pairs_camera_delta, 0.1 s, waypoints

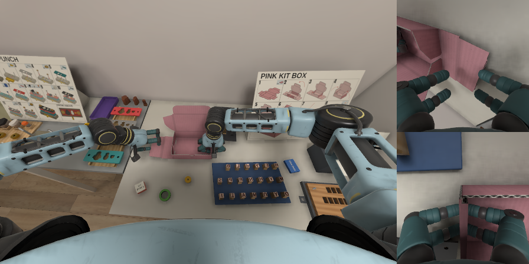R 58 83 639, 0 56 83, -100 0 0, 0, tips 19 -8 106, 19 9 106, -19 8 106, -19 -8 106. L -191 48 612, 45 22 86, -86 37 35, 43, tips 19 31 115, 19 -28 113, -19 -28 113, -19 27 112. Base. Head 0 56. Camera 567, 0 -56 -83

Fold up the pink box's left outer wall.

R: position x=+0 y=+6 z=+6 rotation rx=-0.2 ry=+0.1 rz=-0.1 grip=-1 thumb thumb_x=+0 thumb_y=+4 thumb_z=-2 index index_x=+0 index_y=-6 index_z=-3 middle middle_x=+0 middle_y=-7 middle_z=-4 ring ring_x=+0 ring_y=+6 ring_z=-3 | L: position x=+22 y=-15 z=-23 rotation rx=+1.4 ry=+6.1 rz=-2.9 grip=-4 thumb thumb_x=+0 thumb_y=-4 thumb_z=-3 index index_x=+0 index_y=+0 index_z=-1 middle middle_x=+0 middle_y=+0 middle_z=-1 ring ring_x=+0 ring_y=+1 ring_z=+0 | base forward=+0 left=+0 turn_left=+0.0 | head pan=+0.0 tilt=-0.1
